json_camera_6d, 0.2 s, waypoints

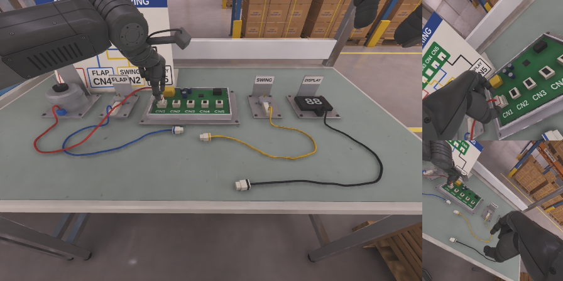R 128 -92 117, 0 69 72, 0 -72 69, 17, tips 15 24 125, 15 69 126, 6 44 75, -10 40 66, -21 39 60. L -151 -145 488, -7 68 73, -1 73 -68, 21, tips 14 -21 124, 15 -72 125, 7 -43 67, -10 -42 60, -22 -40 54. Base. Head 0 25. Camera 323, 0 -69 -72
{"right": {"position": [0.128, -0.092, 0.117], "rotation": [-1.000, 0.000, 0.000, 0.000, -0.720, 0.694], "gripper": 0.017, "thumb": [0.015, 0.024, 0.125], "index": [0.015, 0.069, 0.126], "middle": [0.006, 0.044, 0.075], "ring": [-0.010, 0.040, 0.066], "little": [-0.021, 0.039, 0.060]}, "left": {"position": [-0.151, -0.145, 0.488], "rotation": [0.997, 0.055, 0.048, -0.008, 0.731, -0.682], "gripper": 0.021, "thumb": [0.014, -0.021, 0.124], "index": [0.015, -0.072, 0.125], "middle": [0.007, -0.043, 0.067], "ring": [-0.010, -0.042, 0.060], "little": [-0.022, -0.040, 0.054]}, "base": [0.000, 0.000, 0.000], "head": [0.000, 0.437]}

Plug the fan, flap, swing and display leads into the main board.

{"right": {"position": [0.128, -0.092, 0.118], "rotation": [-1.000, 0.000, 0.000, 0.000, -0.719, 0.695], "gripper": 0.017, "thumb": [0.015, 0.024, 0.125], "index": [0.015, 0.068, 0.125], "middle": [0.006, 0.044, 0.074], "ring": [-0.010, 0.040, 0.067], "little": [-0.021, 0.039, 0.060]}, "left": {"position": [-0.152, -0.164, 0.464], "rotation": [0.998, -0.047, -0.052, -0.001, 0.731, -0.682], "gripper": 0.022, "thumb": [0.015, -0.021, 0.124], "index": [0.015, -0.072, 0.125], "middle": [0.007, -0.044, 0.073], "ring": [-0.010, -0.039, 0.064], "little": [-0.021, -0.038, 0.057]}, "base": [0.000, 0.000, 0.000], "head": [0.001, 0.436]}
